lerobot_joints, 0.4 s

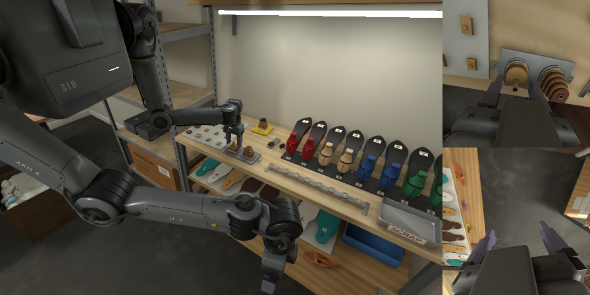R joints 31 -8 -14 57 1 -89 16, 584 -90 115, 0 0 -100, 0 -100 0, 94. L joints -4 -1 33 94 55 -91 -13, 285 490 62, 0 0 -100, 96 -27 0, 57. Torso joints 613. Base. Camera 577 -374 699, -32 75 -59, 93 36 -4
{"right_j1.pos": 30.9, "right_j2.pos": -8.4, "right_j3.pos": -13.8, "right_j4.pos": 56.6, "right_j5.pos": 0.5, "right_j6.pos": -88.5, "right_j7.pos": 15.6, "right_grip.pos": 100, "left_j1.pos": -3.8, "left_j2.pos": -0.9, "left_j3.pos": 32.6, "left_j4.pos": 94.4, "left_j5.pos": 54.9, "left_j6.pos": -91.4, "left_j7.pos": -13.4, "left_grip.pos": 60, "t1.pos": 613.1, "forward.pos": 0.0, "left.pos": 0.0, "turn_left.pos": 0.0}

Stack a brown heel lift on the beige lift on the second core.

{"right_j1.pos": 30.9, "right_j2.pos": -8.4, "right_j3.pos": -13.8, "right_j4.pos": 56.5, "right_j5.pos": 0.5, "right_j6.pos": -88.4, "right_j7.pos": 15.6, "right_grip.pos": 100, "left_j1.pos": -5.3, "left_j2.pos": 4.9, "left_j3.pos": 33.8, "left_j4.pos": 95.8, "left_j5.pos": 58.1, "left_j6.pos": -98.2, "left_j7.pos": -17.1, "left_grip.pos": 60, "t1.pos": 613.7, "forward.pos": 0.0, "left.pos": -0.1, "turn_left.pos": 0.0}
